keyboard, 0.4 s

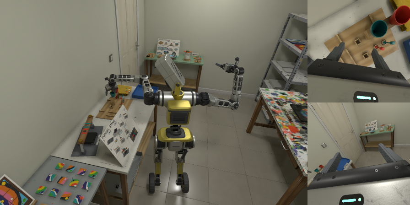R 641 604 1568, -36 9 93, 93 13 34, 110. L -410 946 1581, -25 93 26, 79 4 61, 80. Base. Camera 1929, 2 55 83, 100 -3 0

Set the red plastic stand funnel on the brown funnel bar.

L> d18 w96 i3 q7 j1
